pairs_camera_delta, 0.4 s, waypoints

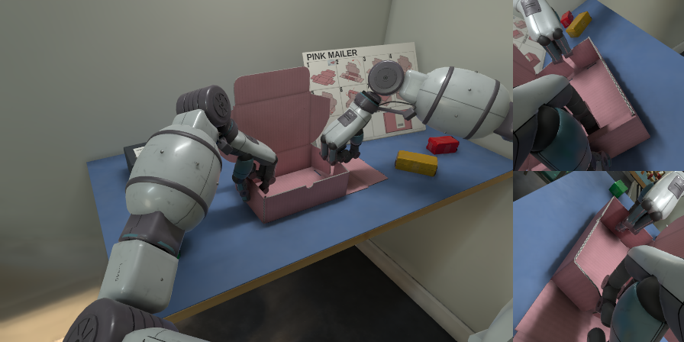R 213 -17 947, -1 70 71, -90 29 -31, 0, tips 24 25 133, 29 39 103, 10 40 96. L -7 53 842, -7 85 52, -87 20 -44, 3, tips 21 -39 152, 26 -69 151, 9 -57 77. Base. Camera 541, 0 -84 -54

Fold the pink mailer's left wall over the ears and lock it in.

R: position x=+0 y=+1 z=+1 rotation rx=+0.0 ry=+0.0 rz=-0.1 thumb thumb_x=+0 thumb_y=+0 thumb_z=+0 index index_x=+0 index_y=+2 index_z=+0 middle middle_x=-4 middle_y=+4 middle_z=+10 | L: position x=-3 y=-12 z=-8 rotation rx=+6.3 ry=+6.7 rz=-10.3 grip=-3 thumb thumb_x=+0 thumb_y=-3 thumb_z=-1 index index_x=-1 index_y=-2 index_z=+0 middle middle_x=+0 middle_y=+2 middle_z=+1
